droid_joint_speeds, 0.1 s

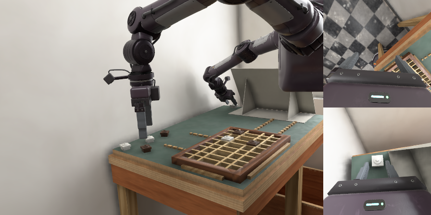R joints 74 45 -125 24 -69 -9 16, 423 -730 63, -31 -65 -69, -90 43 0, 49. L joints 136 56 -142 99 -75 21 143, 477 372 237, 0 0 -100, 31 -95 0, 110. Torso joints 764. Base. Camera 128 1055 462, 39 -89 -22, -92 -38 -8

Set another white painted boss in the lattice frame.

[-0.28, -0.16, 0.00, -0.55, 0.15, 0.26, -0.22, 0.56, 0.00, 0.00, 0.00, 0.00, 0.00, 0.00, 0.00, 0.00, 0.000, 0.000, 0.000, 0.00]
